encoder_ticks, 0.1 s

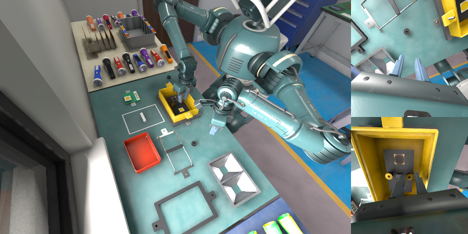R joints 116 9 -117 111 -72 62 167, 348 3 52, 1 -1 -100, -97 -25 -1, 26. L joints 97 67 -83 126 100 -99 -165, 352 260 135, 0 0 -100, -71 -71 0, 30. Torso joints 247. Base. Camera 677 506 690, -30 -52 -80, -90 44 5
3370,2152,713,3313,1229,2748,3948,26,3150,2811,1108,3486,3187,917,175,30,247,0,0,2048

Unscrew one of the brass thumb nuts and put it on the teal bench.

3367,2150,711,3312,1226,2746,3944,0,3150,2811,1108,3486,3187,917,176,30,247,0,0,2048
